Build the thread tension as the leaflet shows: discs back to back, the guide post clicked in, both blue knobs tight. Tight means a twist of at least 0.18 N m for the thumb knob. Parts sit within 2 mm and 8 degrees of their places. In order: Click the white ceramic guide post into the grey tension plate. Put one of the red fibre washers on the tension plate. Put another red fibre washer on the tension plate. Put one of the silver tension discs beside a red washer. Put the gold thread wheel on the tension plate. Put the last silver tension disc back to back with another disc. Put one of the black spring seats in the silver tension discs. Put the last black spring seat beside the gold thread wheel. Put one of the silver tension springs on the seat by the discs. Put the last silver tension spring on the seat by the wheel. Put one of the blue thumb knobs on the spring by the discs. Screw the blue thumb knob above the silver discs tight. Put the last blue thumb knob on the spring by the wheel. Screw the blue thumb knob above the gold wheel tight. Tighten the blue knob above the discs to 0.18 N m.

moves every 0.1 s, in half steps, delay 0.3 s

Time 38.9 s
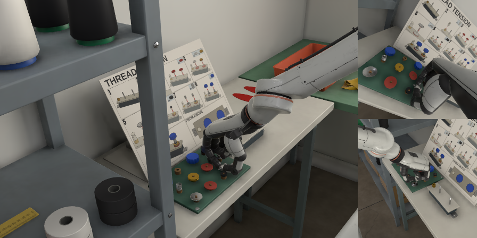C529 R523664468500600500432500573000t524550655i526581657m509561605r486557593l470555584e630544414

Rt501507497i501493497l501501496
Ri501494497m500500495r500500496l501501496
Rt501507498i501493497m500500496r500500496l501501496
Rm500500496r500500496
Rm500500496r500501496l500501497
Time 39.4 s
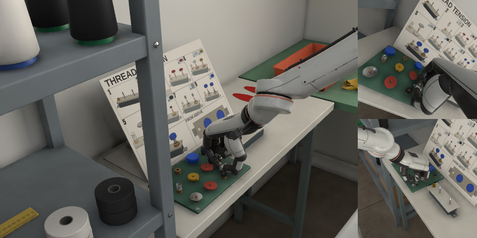C529 R523664468500600500432501573000t524550654i526579656m509562601r486557590l470556581e630544414

Rt501507497m500500496r500501496l500501497
Rm500500496r499501496l500501497
Rm500500496r499501497l500501497
R500500500
Rm500501497r500502498l500501498
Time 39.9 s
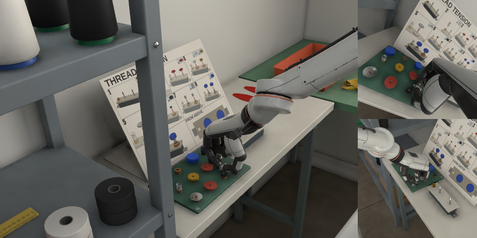C529 R523664468500600500432500573000t524551654i526579657m509562594r486558583l470557575e630544414

hold
Rm500502498r500502499l500501499
hold
Rm500501500r499502499
R502496500t501505498i501495497
R502492500t501504499i501496498
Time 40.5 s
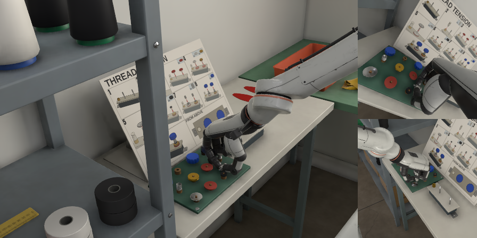C529 R523664468500600500432500573000t524551654i526579656m509564589r486560580l469559572e630544414

R500484500t501503499i501497498
R500478500m500500501r500500501l501499501
R504472506i500497499m500499502r500499502l501499502
R507468513t500503499m500499503r500499502
R514464527500498500500t500502499i500497499m500499503r500499502l501499502
R523460544500494500500m500500503r500499502l501499502
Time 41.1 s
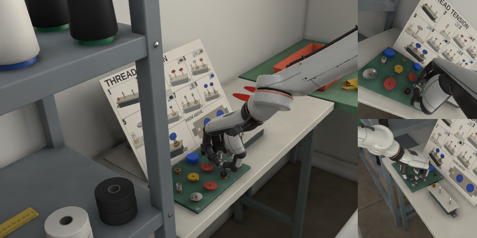C529 R523661468500600500432500573000t525550655i526580657m509564589r485561579l469560572e632544413

R534458560500494500500m500500503r500499502l501499502
R541460575500494500500l501500502
R543464579502492500500m500500502r500500501
R545468579502492498500r500500501
R540476569502494498500l500500501
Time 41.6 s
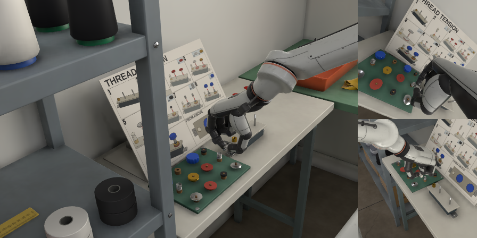C529 R528651477500600499429500571000t524550655i526580657m509563594r486559583l469558575e637545410

R532486556m500500501
R522498538502498498500
R511510519
R506512506
hold
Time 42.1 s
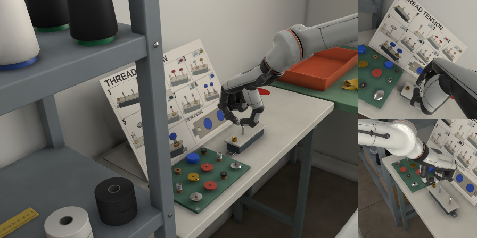C529 R538644496500600500425500567000t524550654i526580657m509563595r486559585l469558577e634545408

hold
R500498500
hold
hold
R500500500
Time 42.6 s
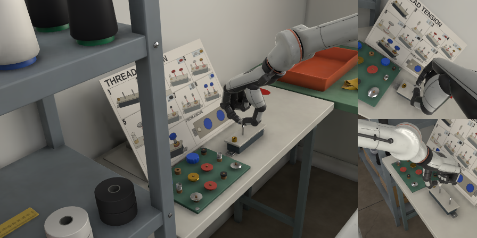C529 R540645499500600500425500566000t524550654i526580657m509563596r486559585l469558577e633544409

R500504500
R498510500
R498510500500500502500
R498508498
R500510498
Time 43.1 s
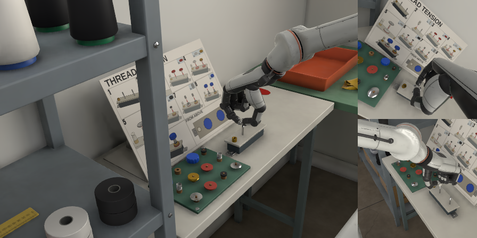C529 R540646499500600500425500566000t524550654i526580657m509563596r486559585l469558577e632544409

R500512498
R500510500
R502506500
R502506500
R502506502
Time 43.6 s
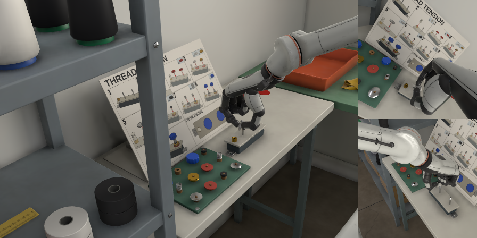C529 R539649498500600500425499566000t525550654i526579657m509563596r486559585l469558577e632544410

R502508500
R500508498
R498510498
R498512498
R500510500
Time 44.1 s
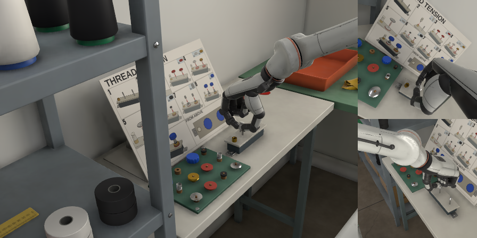C529 R539650498500600501425500566000t525550654i526579657m509563596r486559585l469558577e631544410

R504502504
R506500506
R508500507
R508498507
hold
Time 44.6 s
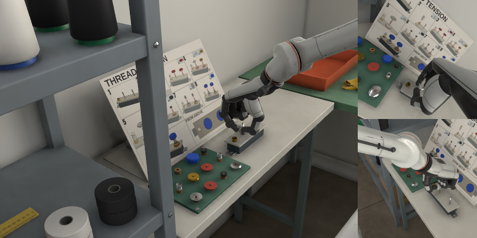C529 R539653498500600500425500566000t525550654i526580657m509563596r486559585l469558577e630544411

R506498504
hold
hold
hold
hold
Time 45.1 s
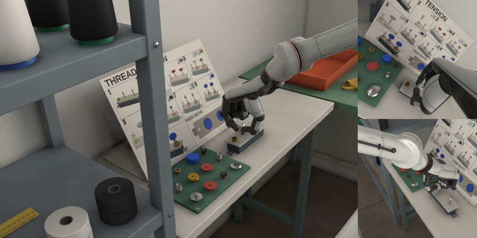C529 R539653499500600500425500566000t526550654i526580657m509563596r486559585l469558577e630544411

R500498496i501495497m500500501r500499501l501499501
R497498492t499505499i502493496m500500499r500500499l501500499
R497498492t500506498i502492496m500500496r500501497l501501497
Rt500504499i501495498r500501496
Rt500503499i500496498l500501498
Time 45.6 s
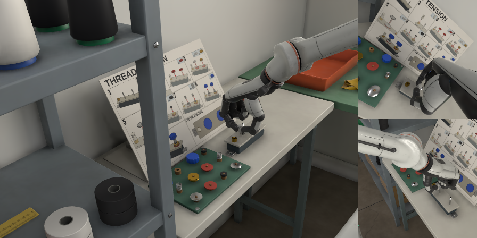C529 R539653499500600501425500566000t525550654i526580657m509563596r486559586l469557578e630544411

Rm500500501r499500500l500500501
Rr500500501
Rm500500502r500500502
R500498498500498502500
R498494496504498504500
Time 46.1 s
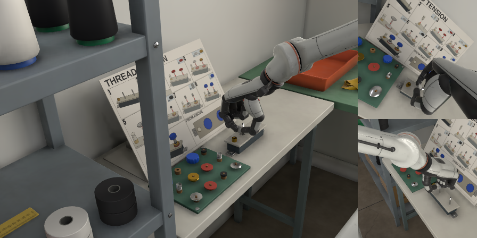C529 R539653498500600500425499566000t524550655i526580657m509563592r486560582l469558574e631544411

R495490492504500506500
R491490485
R487492483
R485496483
R487498485t501503499l501499501
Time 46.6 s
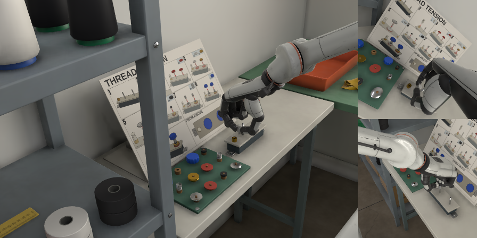C529 R537651497497600502425496566000t524550655i526580657m509563594r486560584l469558576e632544410

R491498489
R496498494500500500500
hold
R500500500
R500500500
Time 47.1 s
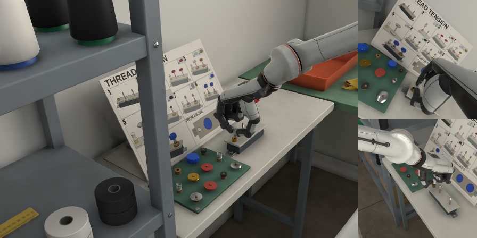C529 R534651493497600502425496566000t524550655i526580657m509563594r486560584l470557576e633544409

hold
R500500500
R496504500
R496506500
R498506500
R500504500
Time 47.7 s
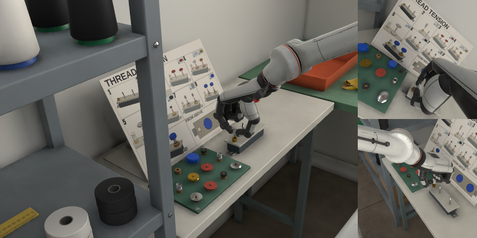C529 R534651493497600502425496566000t524550655i526580657m509563594r486559584l470557577e633544409

R502504500
R502506500
R502508500t501504499r500500499l500501499
R502510500t501505499i501495498m500500498r500500498l500501498
Rm500501497r499501497l500501497
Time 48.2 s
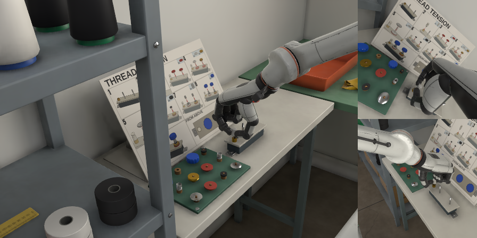C529 R533652493497600502425496566000t525550655i526579656m509563594r486559584l470557577e632544410

R502500500500500500500t501506499i501494498m500501497r499501497l500501498
Rm500501497r500501497l500501498
Rt500506498r500501498
Ri501494497
hold
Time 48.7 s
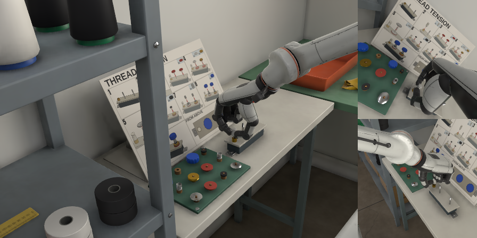C529 R533652493497600503425496566000t525550655i526579656m509563591r485560581l469559574e632544410

hold
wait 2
R500500500
R500500498
R502502498t501505498m500500499
Rt501503499i501496498m499500500
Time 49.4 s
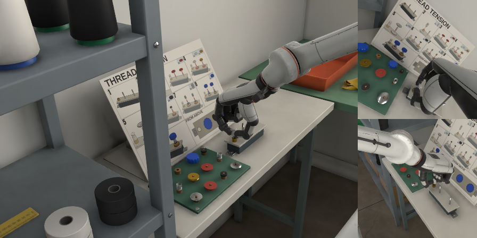C529 R533652493497600503425496566000t524550655i526579657m509564590r486561580l469559573e632544410

R504502500m500499502r500500501l501499501
Rm500499503r500499502l501499502
R504500502t501505498m500500502r500500501l501500501
Ri501495498m500501499r500500499
R500502502t501506498r500501498l500501499
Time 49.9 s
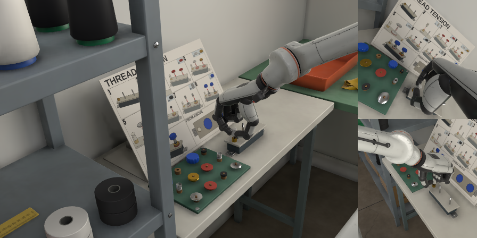C529 R533652493497600503425496566000t525550655i526579656m509563590r486561580l469559573e632544410

R498502502t500504499i500496499
R498500500i500496498
R498500498t500505498i500495497
Rt501506498i501494497m500500499
R500500498
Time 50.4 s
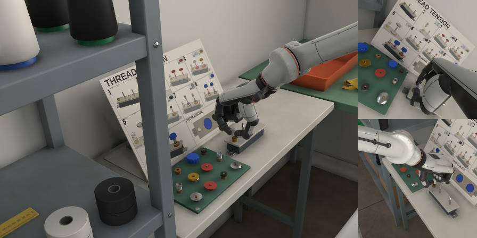C529 R533652493497600502425496566000t525550655i526580657m509564590r486561580l469559573e632544410

R504500496t501505498i501496498l501500499
Rt501503499i501497499m500500501r500500501l501499501
R504500500m500499503r500499502l501499502
R504500504m500499504r500499503l501499503
R504502504m500499504
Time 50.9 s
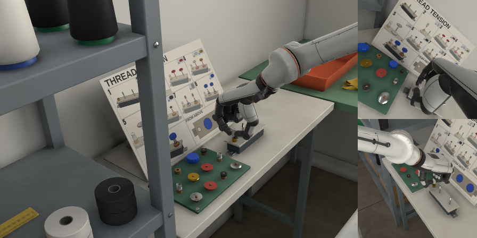C529 R533652492497600503425496566000t525550655i526580657m509564589r486561580l469559572e632544410

R500502504
hold
R498500502r500499501l501499501
Rt500504499i500496498
R500500500t500505499m500500499r499500499l501500500
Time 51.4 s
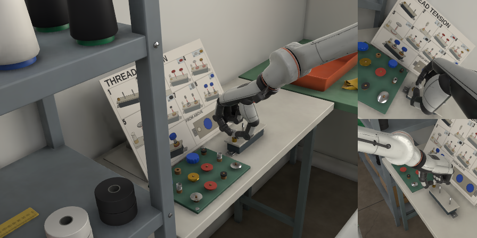C529 R534653493497600502425496566000t525550655i526580657m509563594r486560583l469558575e632544410

Rm500501498l500501498
Rt501505498r499501498
Rm500501498r500501498
hold
hold
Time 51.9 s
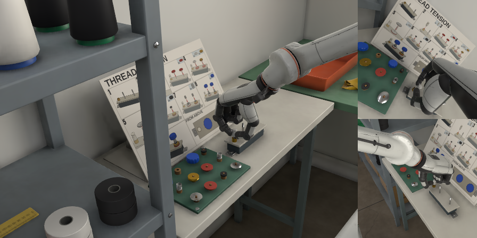C529 R533653493497600503425496566000t525549655i526579657m509563593r486559583l470558575e632544410

Rt501506498i501495498m500500499r500501499l500501499
R500502502i501495497m500500498r500501498
Rt501507497i501494497l500501499
R500502500
hold
Rl501500499
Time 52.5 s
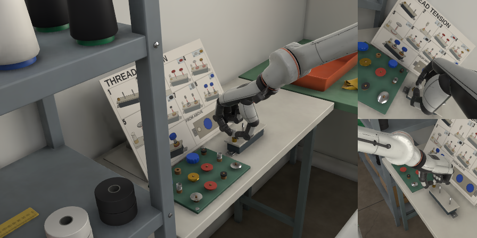C529 R533653493497600503425496566001t525549655i526579657m509564591r486561581l469559573e632544410

Rt501504499i501497498
R502500500t500503500i500498499m500500502r500500501l501499501
R502502498t500503499m500499503r500499503l501499503
Rm500499504l501499503
R500502500t500504499r500499502l501499502
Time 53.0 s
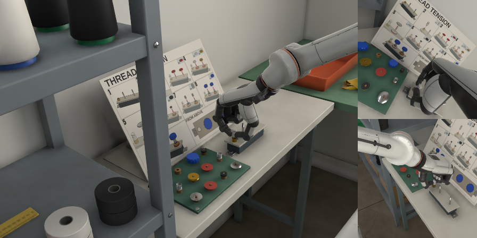C529 R533653493497600503425496566000t525550655i526579657m509564590r486561580l469559572e632544411

hold
R502500500m500500501r500500501l501500501
hold
hold
hold
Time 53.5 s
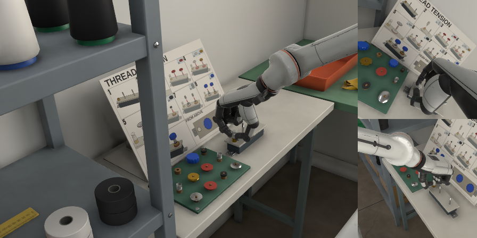C529 R533654493497600503425496566000t525549655i526580657m509563594r486559583l470558575e632544411

Rt500502499i500498499
Rt500499500i500501500
hold
Rt500498500i500502500
Rt500498500i500502500
Rt500496500i499503500
Rt500495500i499507500m500500503r500499503l500499502
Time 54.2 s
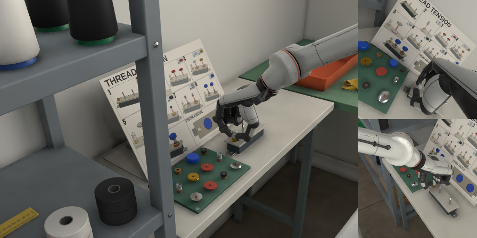C529 R534654493497600503425496566002t525549655i526581657m509563594r486560584l470558576e632544410

Rt499498500m500501505r499500504l499500504
Rm499502505r499501505l499500504
Rm499501505r500500503l500500504
Rt500501499r500500503
Ri500499499m500500503l501500502
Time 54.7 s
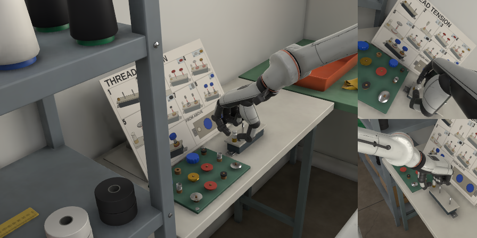C529 R534654493497600503425496566010t525544655i525588657m509563597r486559587l469557578e632544410

R500498500m500500502r500499502l501499502
R500496500m500499502
R500494500m500499502r500499501
Rm500499502r500499502l501499501
Rm500499502
R502498500r500499501
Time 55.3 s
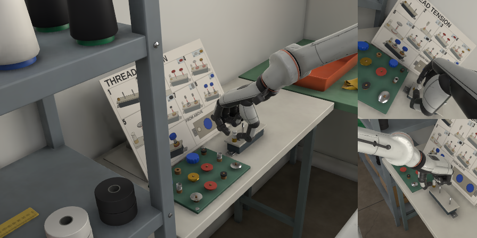C529 R533654493497600503425496566010t524545654i525589656m509563603r486559592l469556583e632544410

Rm500500501r500499501
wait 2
Rt500504500i500495500
hold
Rt500504500i500495500
Rt500503500i501495500
Rt500497500i501495500
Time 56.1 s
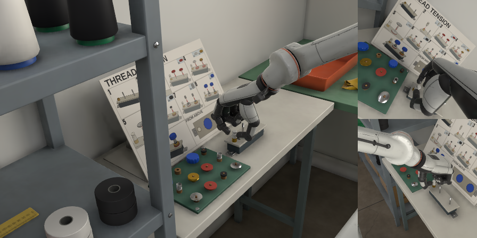C529 R534653493497600503425496566008t524546654i525588657m509561605r486557594l470555585e632544410

Rt500497500i501495500
R500500500i500495500
Ri500495500
Rt500503500i500498499
Rt501507498i501496497m500500496r500501496l500501497
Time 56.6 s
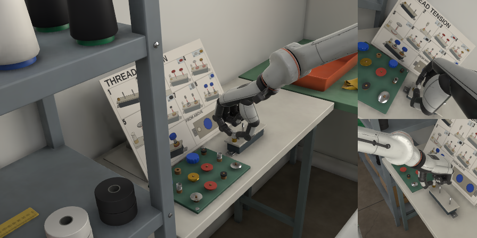C529 R534653493497600503425496566002t524548654i526581657m509561605r486557594l470555585e632544410

Rt501507498i501495497m500499495r500500496l501500496
Rt501507498i501494497m500500495r500500496l501501496
Rm500500495r500500496l501501496
Rt501507498i501493497m500500495r500500496
Rm500500496r500501496l500501497
